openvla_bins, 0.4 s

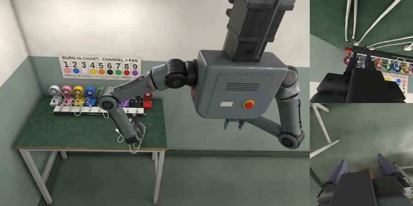R 521 161 1452, -7 77 63, 100 1 9, 94. L -123 150 1497, -7 -11 99, -100 -2 -8, 28. Base. Camera 1133, 7 -77 -63

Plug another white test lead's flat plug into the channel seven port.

128 128 128 128 128 128 255 84 128 120 131 91 99 75 128 128 128
